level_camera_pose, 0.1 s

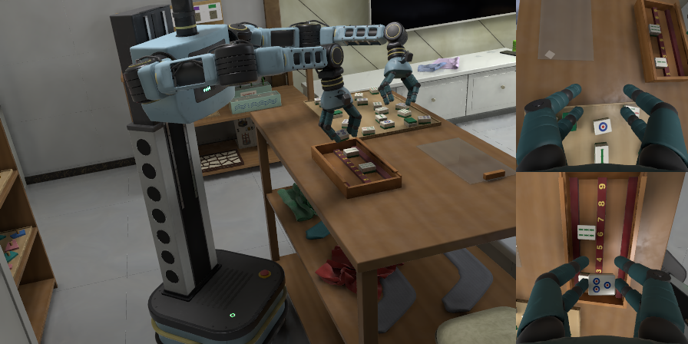R 181 536 1349, 14 99 -10, -96 11 -27, 33, tips 19 -25 131, 19 24 131, -19 25 131, -19 -26 132. L 398 530 1576, -8 82 -57, -97 -19 -15, 56, tips 19 36 131, 19 -36 131, -19 -36 131, -19 36 131. Base. Camera 648, -5 42 91, 99 11 0
R545634587514599490404511473033t500500500i500500500m500500500r500500500 L600632644492582443403481485056t500500500i500500500m500500500r500500500 B500500500

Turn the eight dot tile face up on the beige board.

R543639591495591459404484477033m500489497r500513497 L611643653506590457402498482056t500501500m500501500
